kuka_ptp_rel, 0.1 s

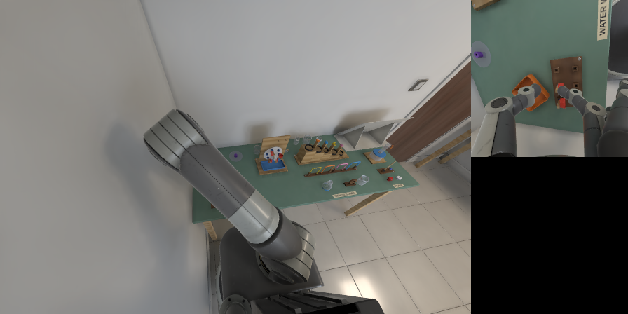R joints -52 47 -26 132 -39 -7 -91, 465 136 128, 27 -12 -95, -94 16 -29, 31, tips 0 -28 176, 30 125 157, 0 26 178, -30 122 159. Torso joints 915. Base. Camera 14 147 998, 61 -9 -79, -14 -99 0

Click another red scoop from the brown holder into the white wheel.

PTP_REL {A1 1.28, A2 0.58, A3 2.33, A4 -1.31, A5 -2.11, A6 2.39, A7 -1.77}
GRIP(31.4)
